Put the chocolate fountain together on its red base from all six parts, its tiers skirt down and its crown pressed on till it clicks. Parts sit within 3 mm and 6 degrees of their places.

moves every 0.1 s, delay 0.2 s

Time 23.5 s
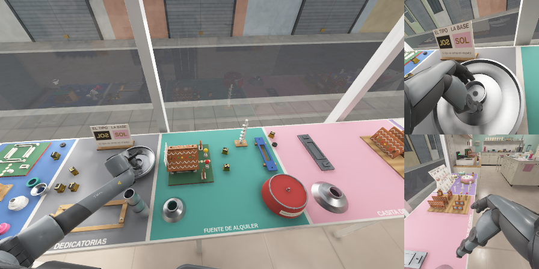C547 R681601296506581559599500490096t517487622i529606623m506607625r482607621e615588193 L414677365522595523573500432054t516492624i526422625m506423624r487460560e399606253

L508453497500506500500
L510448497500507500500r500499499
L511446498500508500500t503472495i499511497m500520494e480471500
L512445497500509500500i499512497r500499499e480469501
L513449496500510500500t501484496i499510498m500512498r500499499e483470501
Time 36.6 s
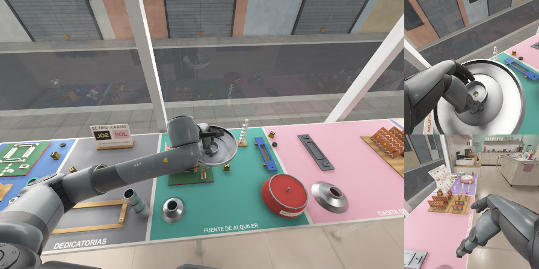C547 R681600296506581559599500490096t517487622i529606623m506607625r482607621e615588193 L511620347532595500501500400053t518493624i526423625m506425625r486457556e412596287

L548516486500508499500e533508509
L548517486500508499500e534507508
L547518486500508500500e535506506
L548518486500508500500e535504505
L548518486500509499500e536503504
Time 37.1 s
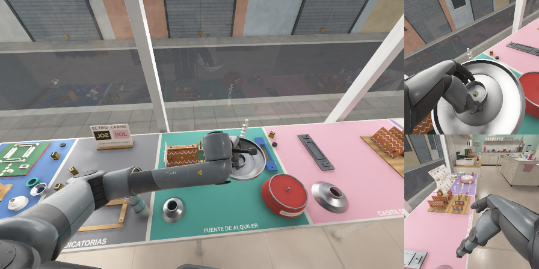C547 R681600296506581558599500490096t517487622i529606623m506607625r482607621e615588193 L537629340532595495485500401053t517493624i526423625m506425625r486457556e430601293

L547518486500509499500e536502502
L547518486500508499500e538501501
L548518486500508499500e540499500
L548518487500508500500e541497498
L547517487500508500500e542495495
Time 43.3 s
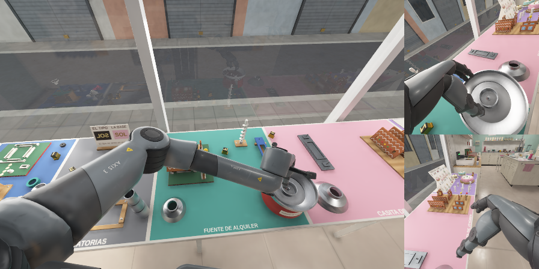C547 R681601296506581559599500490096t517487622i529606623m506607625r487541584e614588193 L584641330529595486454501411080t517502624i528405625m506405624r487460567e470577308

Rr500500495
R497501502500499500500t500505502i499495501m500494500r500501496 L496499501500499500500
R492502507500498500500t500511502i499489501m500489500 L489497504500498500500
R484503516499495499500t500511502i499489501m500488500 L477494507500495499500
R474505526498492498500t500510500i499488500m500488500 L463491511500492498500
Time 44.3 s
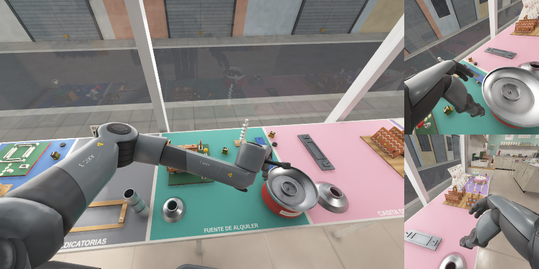C547 R663605314498583556599495510057t517508624i527582625m506582625r487540567e618588199 L559634337535593494474504404080t517502624i528405625m506405624r487460567e445576311

R462509536498488498500t500503500i500497500m500497500 L447488513501488498500e454495492
R462508536498488498500t501520496i499488498m500489497r500500498 L446488512501488498500e455493489
R462508537498488498500t500502500i500499500m500499500r500501500e505503527 L446488511500488498500e456491486
R463509537498488497500t501513498i500495499m500494499r500500499e504504529 L447488511500488498500e458490484
R463509536498488497500t499493501i500505500m500505501r500500501e503504531 L447488510500488498500e460489482
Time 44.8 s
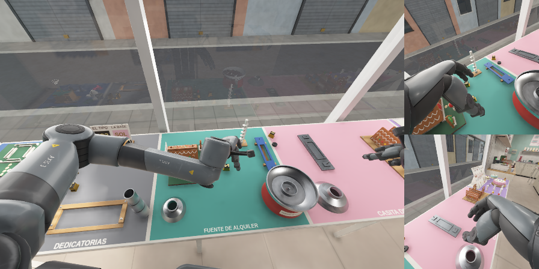C547 R644609331490585552595492530029t517524623i526570624m506571623r487540566e621588209 L533628343539592503494506400080t517502624i528405625m506405624r487460567e425574307

R463509536498488498500e502504532 L447488510500488498500e461487479
R462508537498488498500i500504501m500504501e500505534 L447488509501488498500e463485477
R462508537499488498500e497506535 L447488508501488498500e465483475
R462508537499488498500e495507536 L447489507500488498500e467481472
R463509537498488498500e492506537 L447489507500488498500e469479470
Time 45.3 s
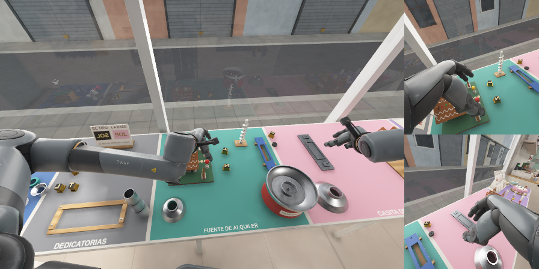C547 R621615353483588545584489553039t516519623i526575625m506575625r487540567e622591231 L501621349542590514519507402080t517502624i528405625m506405624r487460567e399566293

R463509537498488498500e490506538 L447488507501488498500e472477469
R462508537498488498500e488505537 L446488507501488499500
R462509536498488498500e485505538 L447489507501488498500
R462508537499488498500e483503538 L447489506500488498500
R462509537499488498500e481501538 L447489505500488498500
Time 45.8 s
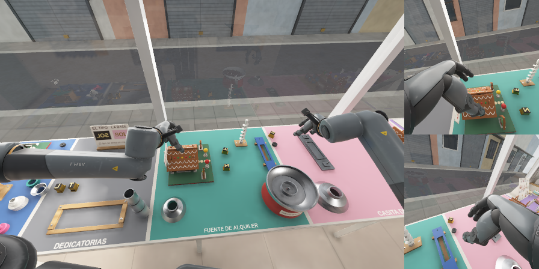C547 R602619371478590537571489569040t516519623i526575625m506575625r487540567e617593247 L475615352541588524538507408080t517502624i528405625m506405624r487460567e387556280

R463509537498488498500e478500538 L446488505501488498500
R463509537498488497500e475498538 L446489504501488498500
R463508536499488498500e474496537 L447489503501488498500
R465508535499489498500e473493535 L446489502501488498500
R471507529499491498500e476493529 L446489502500488498500
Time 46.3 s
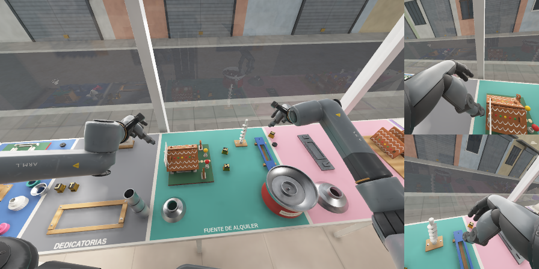C547 R581624391475593528553489584040t516519623i526575625m506575625r487540567e606593268 L446609355538586534558506419080t517502624i528405625m506405624r487460567e380540262

R480504520499494499500 L446489502500488498500
R490503510500497500500 L446490502501488498500
R497501504 L447491501501488498500
R500501500500500500500 L447492500501488498500
L446494500501488498500
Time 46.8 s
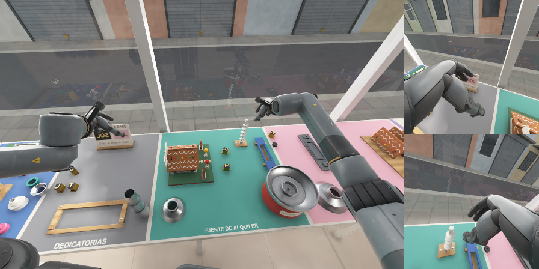C547 R569627402474594523542489590040t516519623i526575625m506575625r487540567e595589282 L416603356533584543575504434080t517502624i528405625m506405624r487460567e381527247

L445496500501488498500
L445498500500488498500
L447499499500488498500
L449500499501488498500
L457501499501490499500
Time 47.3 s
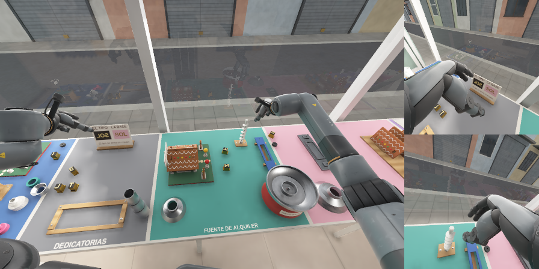C547 R569627402474594523542489590040t516519623i526575625m506575625r487540567e595589282 L387600356527582551588501452080t517502624i528405625m506405624r487460567e383521240

L470501499500493499500
L484500500500496500500
L494500500
hold
hold
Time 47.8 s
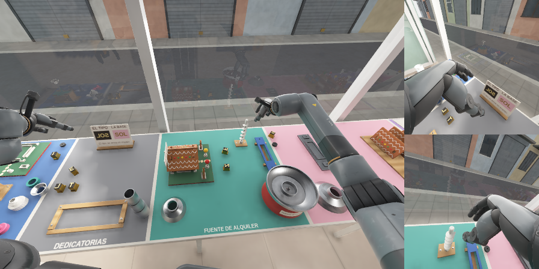C547 R569627402474594523542489590040t516519623i526575625m506575625r487540567e595589282 L370600355521581555593500464080t517502624i528405625m506405624r487460567e384521240

hold
R498503500t501504500i500498500m500498500
R495506500t501512498i499493499m500494499r500500498
R491511500t500504499i500497499m500498499r500500499
R487514500t500498500i500501500m500500501r500500501
R485515502m500502500
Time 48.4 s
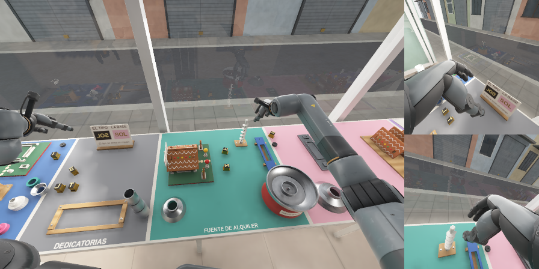C547 R568628402474594523542489590033t517523623i526572625m506573624r487540566e595590282 L369601355521581555593500464080t517502624i528405625m506405624r487460567e383521240

R485513503m500501500r500500501e494497506
R485510504e494495507
R488507505
R491506504
R494503503
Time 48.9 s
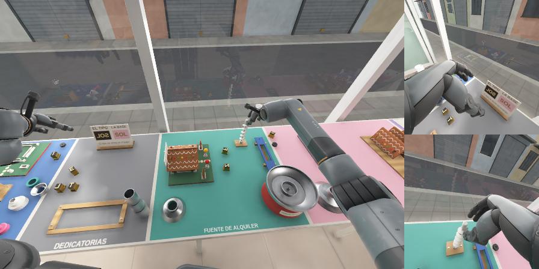C547 R561635403474594523542489590035t517521623i526573625m506573624r487540567e591590284 L370601355521581555593500464080t517502624i528405625m506405624r487460567e384521240

hold
hold
hold
hold
Rt500502500i500497500m500498500
Rt500504500i500495500m500496500
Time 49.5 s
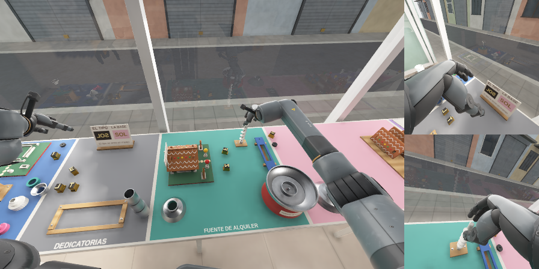C547 R558637404474594523542489590035t517521623i526573625m506573624r487540567e589590286 L370601355521581555593500464080t517502624i528405625m506405624r487460567e383521240

Ri500495500m500496500
Rt500503500i499495500m500496500
Rt500503500i500495500m500496500
Ri499495500m500496501
Rt500503501i499494500m500496501
Rt500503500i499494500m500495500
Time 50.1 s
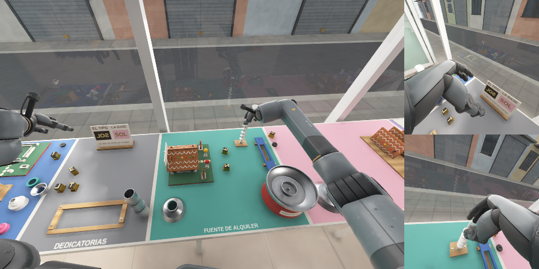C547 R558637404474594523542489590024t517526623i525566625m506567624r487540567e589590286 L369601355521581555593500464080t517502624i528405625m506405624r487460567e383521240

Rt500504500i499494499m500494499
Rt500505500i499494500m500494500
Ri500495500m500495500
Rt500504500i500495500m500495500
Rt500501500i500498500m500499500
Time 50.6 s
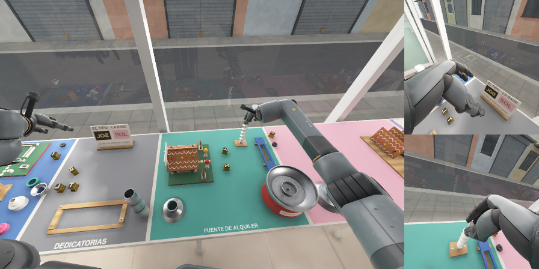C547 R558637404474594523542489590011t517531624i524557625m506559625r487540567e589590286 L369601355521581555593500464080t517502624i528405625m506405624r487460567e383521240

Rt500509497i500496498m500497498r500500499
Rt501517494i499493496m500493496r500500497
Rt502521492i499491495m500490494
Rt501513496i500495498m500492496r500500497
Rt501511496r500500497
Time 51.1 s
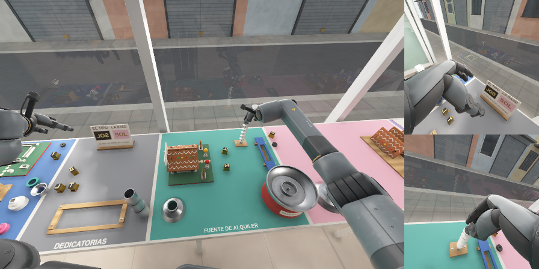C547 R558637404474594523542489590004t517534623i524552624m506557625r487540566e589590286 L369601355521581555593500464080t517502624i528405625m506405624r487460567e383521240

Rr500500497
R500498500t501512496i500497499r500500497
R500495500
R500491500r500501497
R500487499
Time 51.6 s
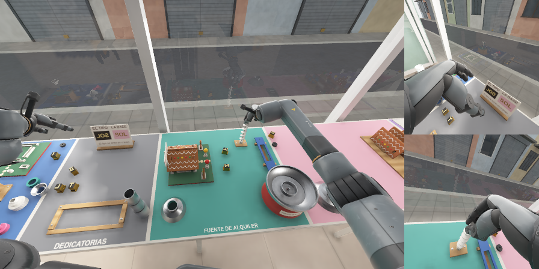C547 R558637404474594523542489590003t517535623i524551623m506557624r487540561e589590286 L370601355521581555593500464080t517502624i528405625m506405624r487460567e383521240

R501485498
R502484495m500491496r500501498
R506482485
R511480474
R515478464500499500500t500512496r500501500e530505473
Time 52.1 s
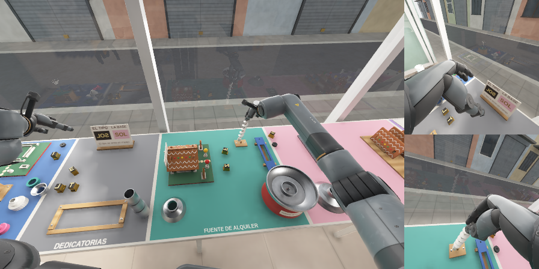C547 R558630403474594523542489590002t518536623i524550623m506558625r487542558e591588285 L370601355521581555593500464080t517502624i528405625m506405624r487460567e384521240

R517476458t501514495i500496498m500489495r500501500e532504468
R518476455499499501500t501516494i500495498m500488494e532500466
R518476456t502517494e531495466
R518476456499499500500e529492465 L500500500
R518476456e527490464
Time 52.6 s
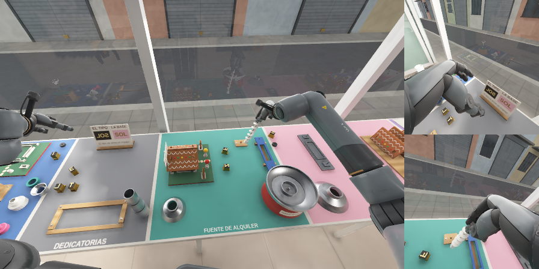C547 R566618385473594523541489590002t517536622i524550623m506558625r486543557e607590271 L369601355521581555593500464080t517502624i528405625m506405624r487460567e383521240

R519476456499498500500e525487463
R519478455e523485461
R519481455e521484458
R519487454e518483454
R520494453499499500500e515483449
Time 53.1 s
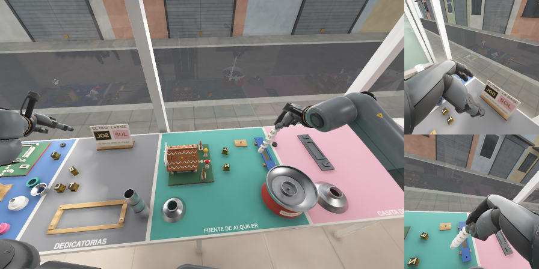C547 R577606361473594523539489591001t517536622i524551623m506558625r486543557e621584251 L370601355521581555593500464080t517502624i528405625m506405624r487460567e383521240

R520500453e510484446
R519504455499498500500e504489445
R518506458e498495448
R514506468t501516494m500487493e495499460
R509504480
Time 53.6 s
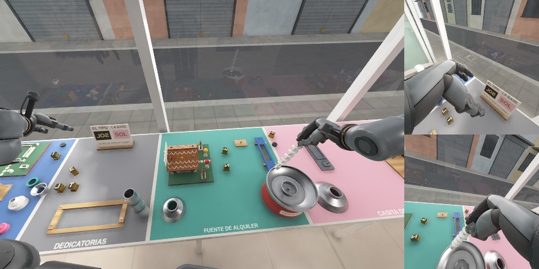C547 R587603337473594522538489592001t517536622i524551623m506558625r486543557e628576224 L370601355521581555593500464080t517502624i528405625m506405624r487460567e383521240

R505501492
R502501498
hold
hold
hold
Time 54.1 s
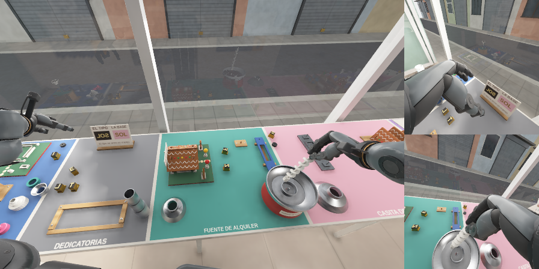C547 R592605327473594521538490592001t517536622i524551623m506558625r486543557e627576211 L370601355521581555593500464080t517502624i528405625m506405624r487460567e383521240

R500501499
R500503499500499499500
R500505499500499497500
R500507498500498496500
R499509497500498495500
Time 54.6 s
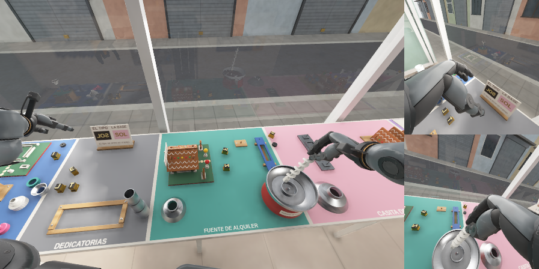C547 R592605327474594521537490592001t517536622i524551623m506558625r486543557e626576211 L370601355521581555593500464080t517502624i528405625m506405624r487460567e383521240

R499511497500498495500
R500511498499497495500
R500510498499497495500
R500509498500498495500
R500509497500498496500
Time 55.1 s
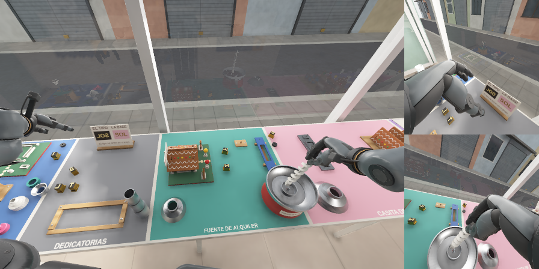C547 R592610325481596520532487594001t517536622i524550623m506558625r486543557e627575210 L370601355521581555593500464080t517502624i528405625m506405624r487460567e383521240

R500506498500499497500
R499504499500499498500
Rm500486492
hold
hold
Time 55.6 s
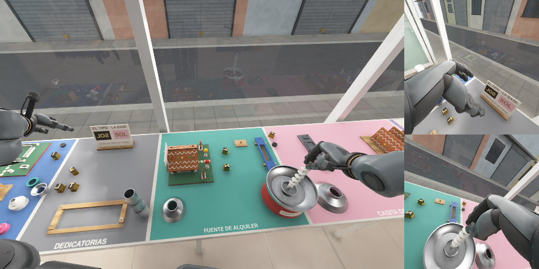C547 R592614324487597519528485595001t517536622i524550623m506558625r486543557e627574210 L370601355521581555593500464080t517502624i528405625m506405624r487460567e383521240

hold
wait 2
R501500499
hold
hold
R501501500
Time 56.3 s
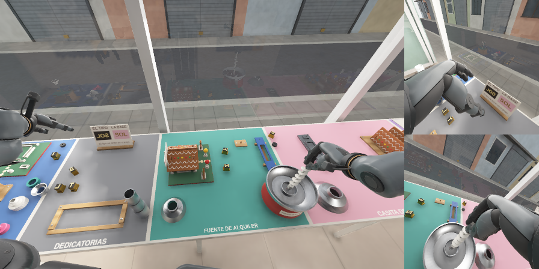C547 R592615324487597519528485595001t517536622i524550623m506558624r486543557e627574210 L370601355521581555593500464080t517502624i528405625m506405624r487460567e383521240

R501503500i500496499
R500504500
R500505500
R500506500
R501507499
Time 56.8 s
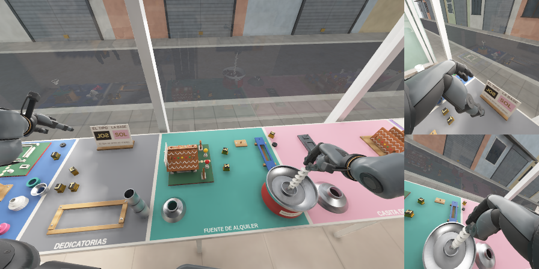C547 R592616324487597519528485595001t517536622i524550624m506558624r486543557e627575210 L370601355521581555593500464080t517502624i528405625m506405624r487460567e383521240

R501508499
R501509500
hold
hold
hold
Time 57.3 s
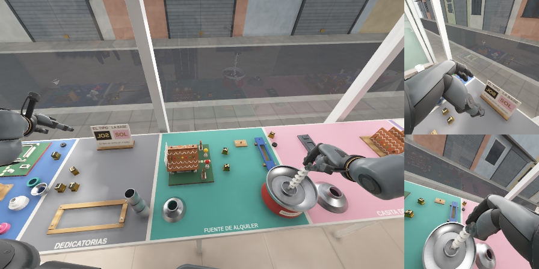C547 R592616325487597520528484595001t518537622i524550624m506558623r486543557e627575210 L370601355521581555593500464080t517502624i528405625m506405624r487460567e384521240

R501507499t499515495m500487494
R501505499
R501502500
R501500500
R501497500
R500494500
R500494500m500485492
R500496500
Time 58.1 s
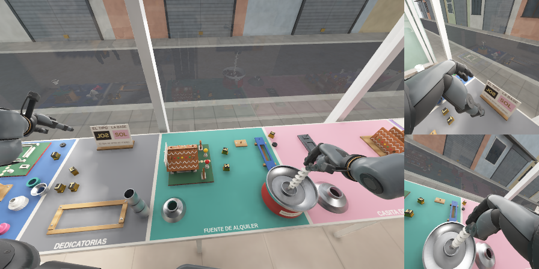C547 R592616324487597519528485595001t517536623i524550624m506558624r486543557e627574209 L370601355521581555593500464080t517502624i528405625m506405624r487460567e383521240

hold
hold
hold
hold
R499499500
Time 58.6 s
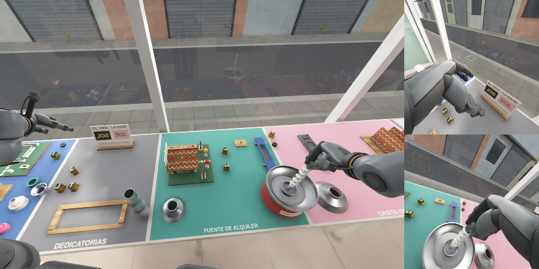C547 R592614324487597519528485595001t517536623i524550624m506558624r486543557e627574210 L370601355521581555593500464080t517502624i528405625m506405624r487460567e383521240

R498499500499500499500
hold
R499500501
R499500501500501499500
hold
R499499500
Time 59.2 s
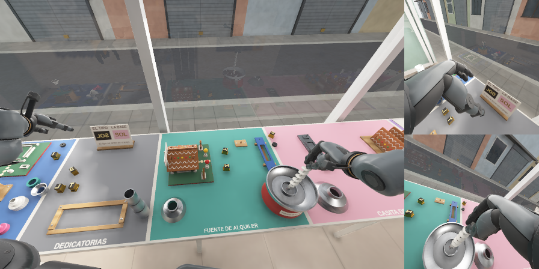C547 R592614324488598518528486595001t517536623i524550624m506558624r486543557e627573211 L370601355521581555593500464080t517502624i528405625m506405624r487460567e383521240

hold
hold
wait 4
R500501499
hold
R500502500
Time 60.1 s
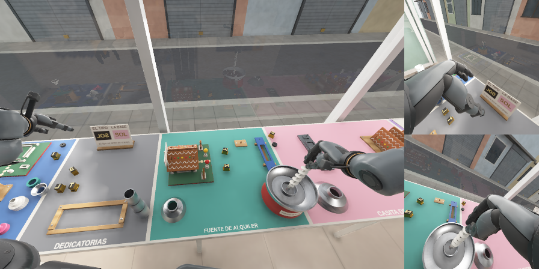C547 R591614325489598518529486595001t517536623i524550624m506558624r486543557e627573211 L370601355521581555593500464080t517502624i528405625m506405624r487460567e383521240

R500502500
R500503500e499505499
R500504500
R500505500
R500506500
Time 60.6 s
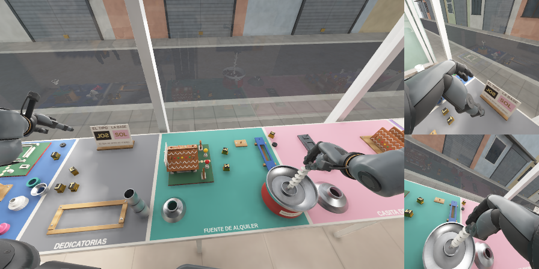C547 R591615324489598518529486595001t517536623i524550624m506558624r486543557e627574211 L370601355521581555593500464080t517502624i528405625m506405624r487460567e383521240

R500506499
R500504500
R500502500
hold
hold
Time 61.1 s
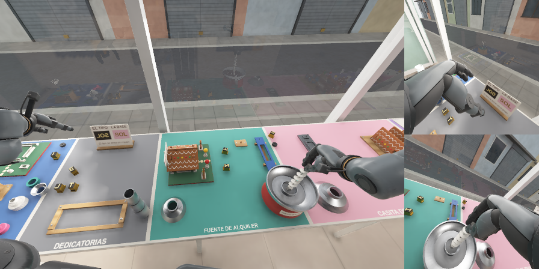C547 R591617324489598518529486595001t517536623i524550624m506558624r486543557e627575211 L370601355521581555593500464080t517502624i528405625m506405624r487460567e383521240

hold
R500501500
R500502500
R500503500
R500504500
R500504500
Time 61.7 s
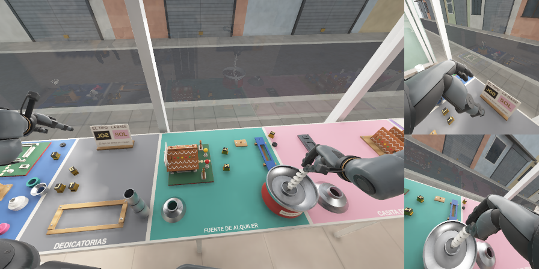C547 R591618324489598518529486595001t517536623i524550624m506558624r486543557e627575211 L370601355521581555593500464080t517502624i528405625m506405624r487460567e383521240

R500503500
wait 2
Rt500508498i500499500m500493497
Rt500501500i500499500m500499500
Rt500499500i500501500m500501500
Rt500498500i500502500m500501500
Rt500498500i500503500m500502500
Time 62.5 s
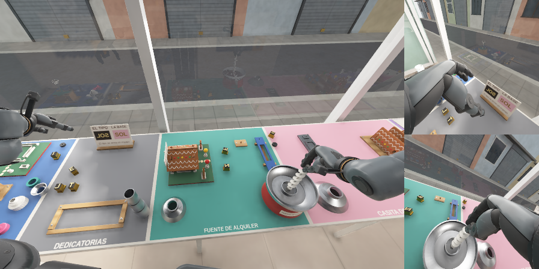C547 R591619325489598519529485595002t518536623i524550624m506559624r486543557e627576211 L370601355521581555593500464080t517502624i528405625m506405624r487460567e384521240

Rt500498500i500504500m500502500
Rt499491500i501514501m500509500r500499504
Rt499486500i502519501m500513500r500499505
Rt500489500i502516501m500510500r500499505
Ri501509500r500499505
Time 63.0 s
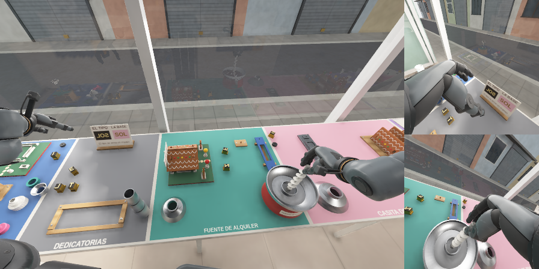C547 R591620324489598518529486595017t517529623i525560624m506566624r487542559e627576211 L370601355521581555593500464080t517502624i528405625m506405624r487460567e383521240

Rr500499505
Rr500499504
R500498500
R500494499
R502489499
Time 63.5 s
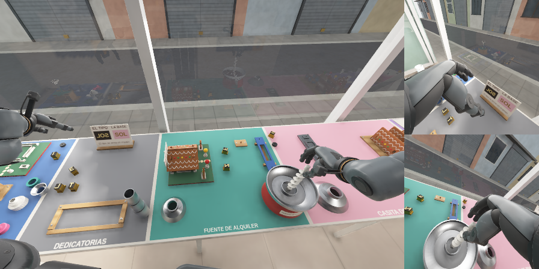C547 R591620324489598518529486595036t517520623i526573625m506573624r487541566e627576211 L370601355521581555593500464080t517502624i528405625m506405624r487460567e383521240

R507483497
R515480495
R524482492
R525486492
R520491494
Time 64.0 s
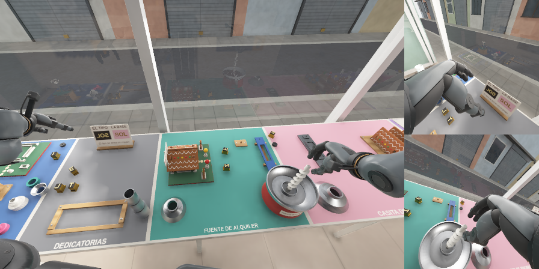C547 R596612323489598518529485595036t517520623i526573625m506573624r487540567e627572208 L370601355521581555593500464080t517502624i528405625m506405624r487460567e384521240

R512495497
hold
hold
hold
hold
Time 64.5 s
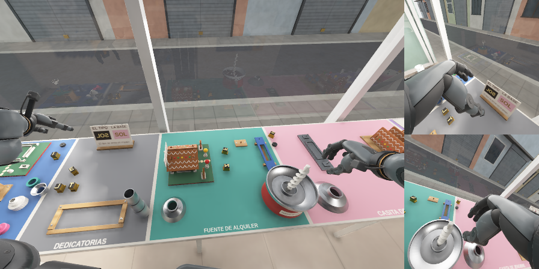C547 R603608321489598518529486595036t517520623i526573625m506573624r487540567e626571203 L370601355521581555593500464080t517502624i528405625m506405624r487460567e383521240

R493500499500499501500t500494500i501507500m500506500
R484499499499497501500t500489500i501512500m500512500e501502504
R470499499499495501500t500488500i501512500m500511500
R457500498499494502500m500507500
R450502498498494503500
R448505498498493503500
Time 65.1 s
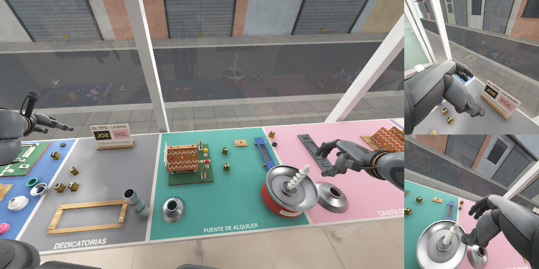C547 R596608320487598517525487596056t517511623i527583625m506583625r487540567e626571205 L370600355521581555593500464080t517502624i528405625m506405624r487460567e383521240

R448507497498493503500e505502525
R447507497498493504500e503508529
R447507498499492504500e501513531
R448507498499492503500e497520534
R447507497498493503500e493527536
